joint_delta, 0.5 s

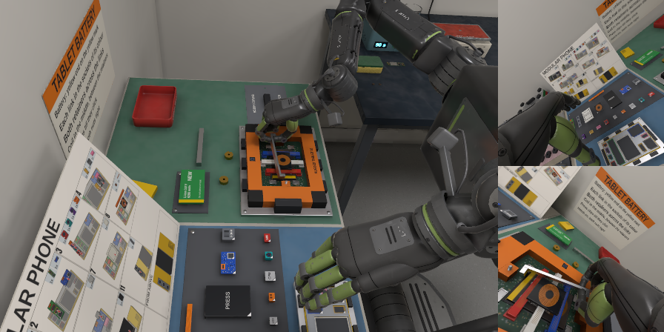R joints 111 55 -120 134 39 -69 94, 455 -185 35, 19 0 -98, 98 0 19, 0, tips 16 40 105, 19 54 108, 7 45 63, -10 43 56, -22 42 51. L joints 113 70 -72 118 88 -97 47, 409 296 247, 0 0 -100, -100 0 0, 96, tips 15 12 123, 21 -106 124, 4 -106 125, -13 -107 122, -28 -104 102. Torso joints 334. Base. Camera 577 536 710, -7 -68 -73, -100 3 7

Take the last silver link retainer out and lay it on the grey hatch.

R545499540444590527421501t504504499i500495497m500500500r500500500l500500500 B500500500
